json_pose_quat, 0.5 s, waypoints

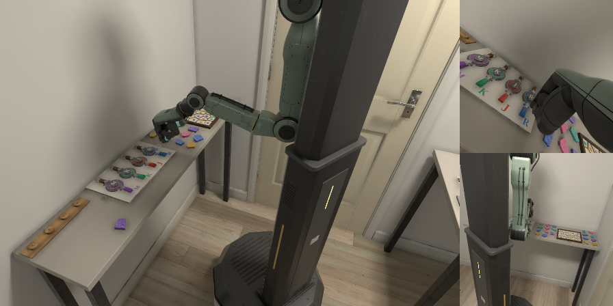R 429 307 99, 11 8 -99, 80 59 13, 0, tips 28 53 96, 23 58 149, 8 52 90, -13 48 80. Base. Camera -522 680 787, 64 -48 -60, -58 -81 3
{"arm": {"position": [0.429, 0.307, 0.099], "rotation": [0.033, 0.449, 0.891, 0.059], "gripper": 0.000, "thumb": [0.028, 0.053, 0.096], "index": [0.023, 0.058, 0.149], "middle": [0.008, 0.052, 0.090], "ring": [-0.013, 0.048, 0.080]}, "base": [0.000, 0.000, 0.000]}

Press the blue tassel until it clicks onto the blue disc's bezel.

{"arm": {"position": [0.343, 0.275, 0.156], "rotation": [0.010, 0.451, 0.892, 0.014], "index": [0.023, 0.057, 0.149]}}
